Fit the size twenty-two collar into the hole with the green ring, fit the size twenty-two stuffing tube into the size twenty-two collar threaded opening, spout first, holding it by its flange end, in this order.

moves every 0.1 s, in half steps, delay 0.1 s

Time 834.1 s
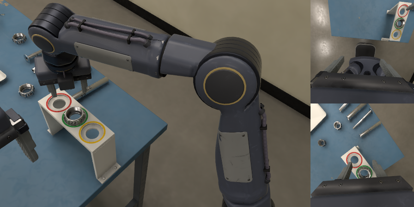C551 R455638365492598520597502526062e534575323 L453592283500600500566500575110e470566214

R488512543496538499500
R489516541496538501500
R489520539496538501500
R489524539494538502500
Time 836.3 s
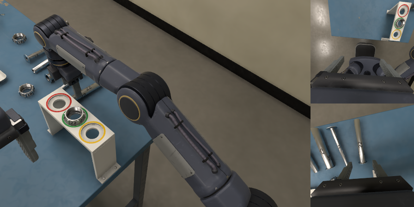C551 R446674396506600505568500427062e503615343 L453592283500600500566500575110e470566214

R504532501500492500500
R504542501500492500500
R502542501
R504538499
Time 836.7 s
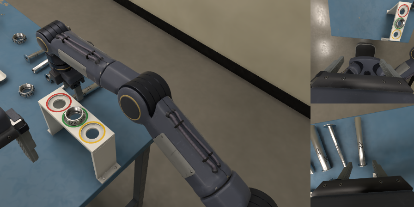C551 R446679397506600505571500429062e503616343 L453592283500600500566500575110e470566214

R504528499
R502516499
R502508499
hold
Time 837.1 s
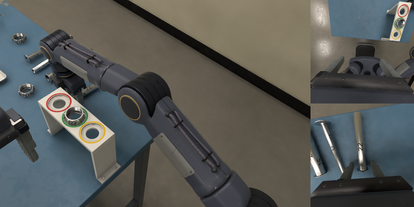C551 R447686397506600505571500430052e503617344 L453592283500600500566500575110e470566214

hold
R501498498
hold
R501498498500500500460
R501498498500500500460
R501498498500500500460
hold
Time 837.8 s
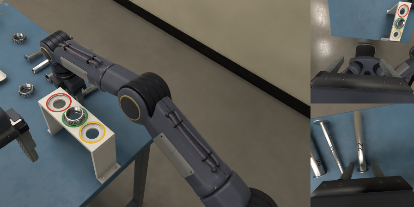C551 R447686397506600505571500430052e503617344 L453592283500600500566500575110e470566214

R502498499500500500460
R502500499501500502465
hold
hold
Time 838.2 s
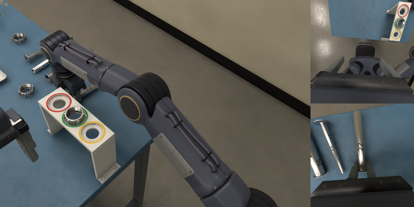C551 R447686397505600505571500430021e503617344 L453592283500600500566500575110e470566214

R501496498
R501478496498500501500
R498452494497500503500
R498422492493500506500
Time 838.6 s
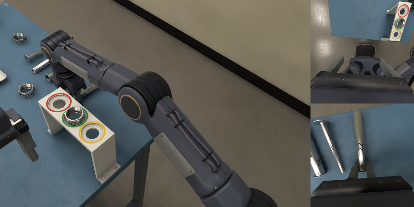C551 R447685397505600505571500430021e503616344 L453592283500600500566500575110e470566214

R498404488489502512500
R500400479482504518500
R503406474478508523500
R505410474475510528500
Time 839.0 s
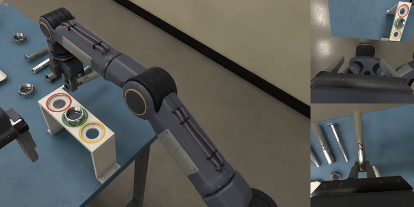C551 R446667395497600497570501429021e507612344 L453592283500600500566500575110e470566214

R505414474475510528500
R504412472475508528500
R503416470475508528500
R507418467473510529500
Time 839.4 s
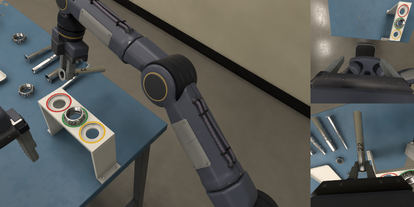C551 R446650389476595481565501424021e516603346 L453592283500600500566500575110e470566214

R508424464475510528500e566460509
R511430459476508530500e574456503
R514434456478508532500e578454495
R515442452478510532500e578454489
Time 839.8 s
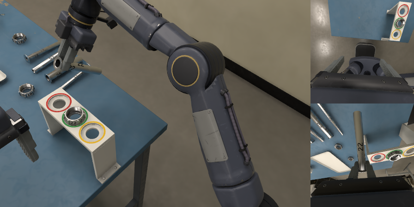C551 R447634382455583468559501420021e530594347 L453592283500600500566500575110e470566214

R516446449478510530500
R518448449478508532500
R518452449480508531500
R518456449480508531500
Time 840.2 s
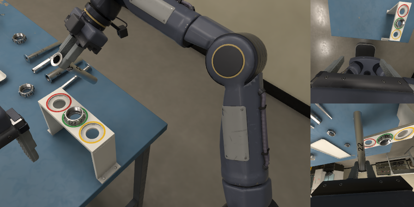C551 R450623372436565460554501416021e546584343 L453592283500600500566500575110e470566214

R518460449481508533500
R518464451481508533500
R520466450481508533500
R520468448481508533500
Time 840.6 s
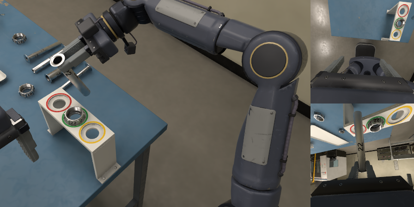C551 R453614362421543457548501412021e560579338 L453592283500600500566500575110e470566214

R519472452483508532500
R517476459485508527500
R514482471489504520500
R507488481495502512500
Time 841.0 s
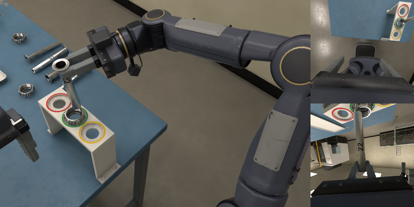C551 R457609353411519458543500410021e569575331 L453592283500600500566500575110e470566214

R503494491497500505500
hold
hold
R501498498
